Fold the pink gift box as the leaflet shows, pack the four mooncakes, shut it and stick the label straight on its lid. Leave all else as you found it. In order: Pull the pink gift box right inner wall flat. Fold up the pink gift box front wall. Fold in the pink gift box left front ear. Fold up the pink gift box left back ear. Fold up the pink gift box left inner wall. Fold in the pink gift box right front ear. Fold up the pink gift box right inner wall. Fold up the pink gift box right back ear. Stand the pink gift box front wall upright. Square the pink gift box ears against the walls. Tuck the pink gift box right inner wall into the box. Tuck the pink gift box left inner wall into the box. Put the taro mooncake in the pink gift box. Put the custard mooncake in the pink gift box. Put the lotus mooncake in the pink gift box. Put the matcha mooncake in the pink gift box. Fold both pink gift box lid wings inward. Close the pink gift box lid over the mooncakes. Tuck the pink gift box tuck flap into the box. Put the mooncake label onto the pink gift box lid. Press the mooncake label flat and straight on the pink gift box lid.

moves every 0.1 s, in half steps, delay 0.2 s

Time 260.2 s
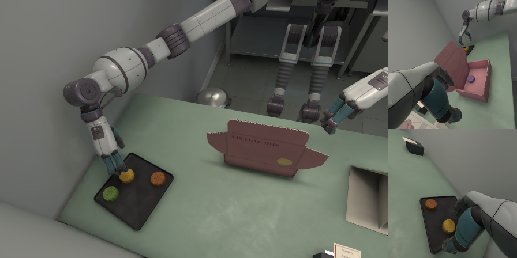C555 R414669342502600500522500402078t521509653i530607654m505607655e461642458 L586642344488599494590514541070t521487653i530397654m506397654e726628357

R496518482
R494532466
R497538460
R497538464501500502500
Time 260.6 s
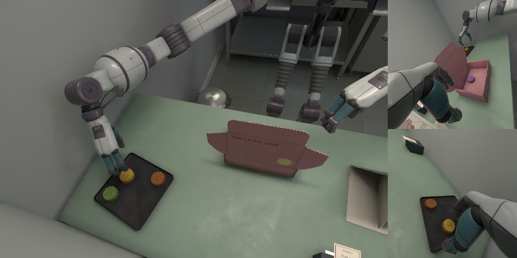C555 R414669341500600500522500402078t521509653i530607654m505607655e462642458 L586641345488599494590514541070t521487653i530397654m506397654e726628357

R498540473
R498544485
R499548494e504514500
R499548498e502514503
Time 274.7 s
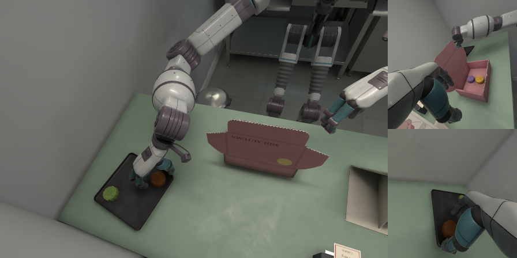C555 R445682325500600500408500462078t522508654i530607654m506608655e470655449 L586642344488599494590514541070t521487653i530397654m506397654e726628357

R476502491
R478502490
R481510493
R488514496
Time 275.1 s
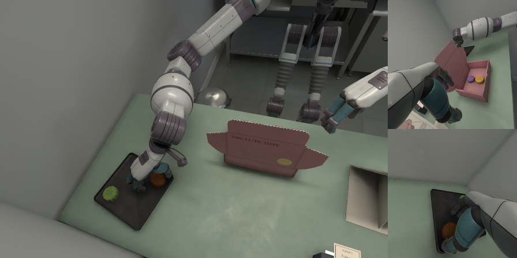C555 R442684324500600500408500462078t522508654i530607654m506608655e471656448 L586641344488599494590514541070t521487653i530397654m506397654e726628357

R495512499
hold
hold
Rt500502500i500498500m500498500
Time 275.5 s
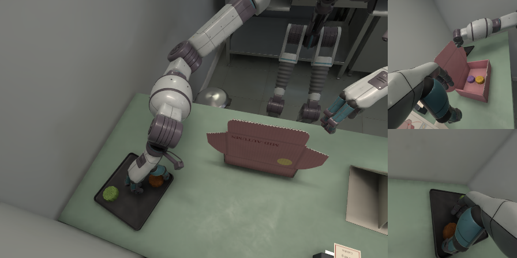C555 R439686323500600500408500462079t522508654i530607654m506608655e471656447 L586642344488599494590514541070t521487653i530397654m506397654e726628357

Rt500505500i500494500m500495500
hold
Rt500504500i500495500m500495500
Rt499504500i500495500m500495500
Ri500495500m500495500
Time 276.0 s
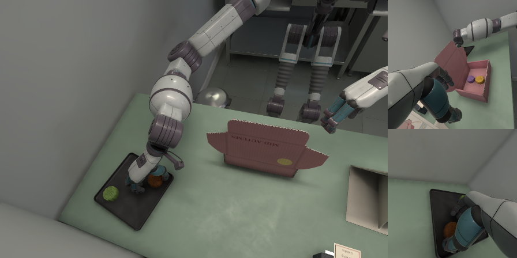C555 R439686323500600500408500462070t522512654i530601654m506603655e471656447 L586642344488599494590514541070t521487653i530397654m506397654e726628357

Rt500504500i500495500m500494500
Rt500504500i500495500m500494500
Rt500504500i500495500m500494500
Rt500504500i500495500m500494500
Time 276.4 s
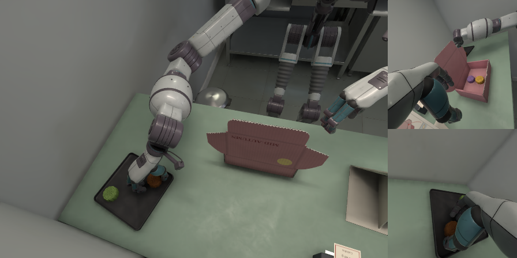C555 R439686323500600500408500462059t521516654i530595654m506596655e471656447 L586642344488599494590514541070t521487653i530397654m506397654e726628357

Rt500504500i500495500m500494500
Rt500505500i500495500m500494500
Rt500500499i500495500m500499499
Ri500495500m500500499
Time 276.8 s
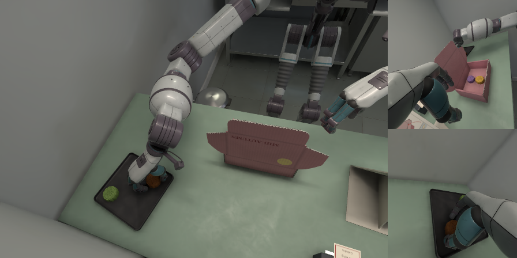C555 R439686323500600500408500462048t522520654i530589654m506589655e471656447 L586642344488599494590514541070t521487653i530397654m506397654e726628357

Ri500495500
Rt500501500i500495500
Ri500495500
Rt500504500i500499500
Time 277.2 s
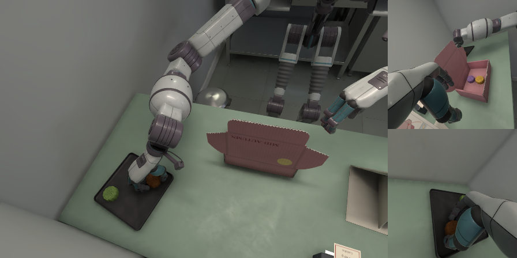C555 R439687323500600500408500462046t522519653i530583655m506589654e471656447 L586642344488599494590514541070t521487653i530397654m506397654e726628357

Rt500508500i500499499m500498500
Rt500511499i499497498m500497499
Ri499496499
Rt500509499i500494499m500494499
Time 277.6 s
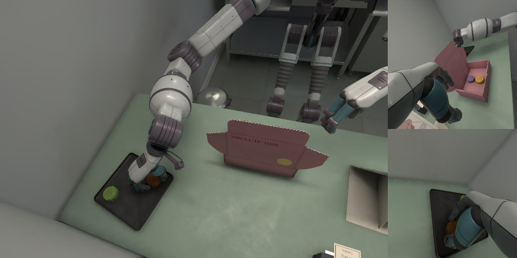C555 R439686323500600500408500462042t522522653i530581654m506589655e471656447 L586642344488599494590514541070t521487653i530397654m506397654e726628357

hold
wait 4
R500498500
hold
hold
